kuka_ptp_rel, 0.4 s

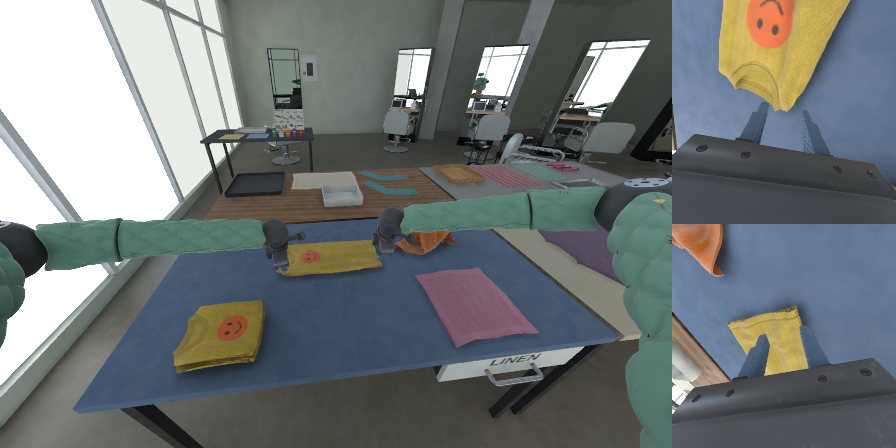R joints 95 50 -114 107 -113 60 -17, 810 -269 886, 34 -1 -94, -93 13 -34, 44. L joints 87 39 -104 108 59 -69 -4, 799 108 886, 38 0 -92, -91 -14 -38, 43. Torso joints 695. Base. Head -7 33. Camera 153 -13 1474, 83 -10 -55, -12 -99 0

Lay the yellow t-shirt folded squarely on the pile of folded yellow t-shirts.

R: PTP_REL {A1 1.17, A2 -2.14, A3 3.11, A4 -5.71, A5 12.68, A6 5.74, A7 3.64}
R: GRIP(49.5)
L: PTP_REL {A1 0.67, A2 -0.95, A3 3.69, A4 -0.98, A5 6.96, A6 -4.14, A7 9.17}
L: GRIP(49.8)
